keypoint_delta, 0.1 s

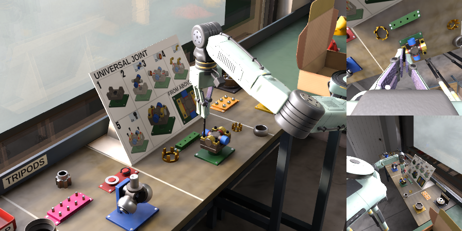R 97 708 1300, 0 100 0, 86 0 51, 4. Base. Camera 876, 0 49 87, 100 0 0

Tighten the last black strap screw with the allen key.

R502500500501500512499500489 B500500500
